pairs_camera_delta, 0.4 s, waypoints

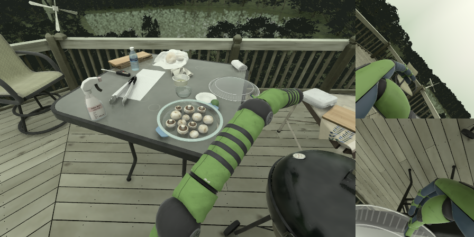R 454 -121 1003, -48 -46 75, 6 83 55, 25, tips 15 21 147, 23 62 144, 6 61 143. L -516 138 146, 12 -62 78, 99 17 -2, 118, tips 15 27 141, 23 -110 144, 6 -110 144. Camera 1517, 0 -77 -63

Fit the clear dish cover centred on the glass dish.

R: position x=+0 y=+0 z=+0 grip=-10 thumb thumb_x=+0 thumb_y=+5 thumb_z=+0 index index_x=+0 index_y=-5 index_z=+0 middle middle_x=+0 middle_y=-4 middle_z=+0 | L: position x=+0 y=+0 z=+0
